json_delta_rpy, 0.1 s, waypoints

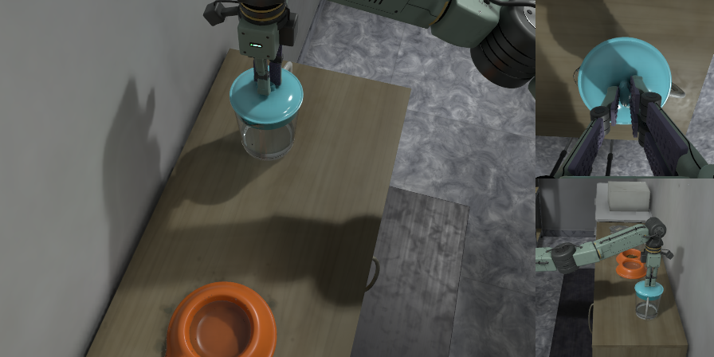R 769 385 171, 0 0 -100, 73 -69 0, 12. Camera 271 646 830, 44 -23 -87, -49 -87 -2

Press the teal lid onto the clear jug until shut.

{"arm": {"position": {"x": 0.3, "y": 0.0, "z": -0.5}, "rotation": {"roll": -0.1, "pitch": 0.1, "yaw": -0.5}, "grip": 0.00}}
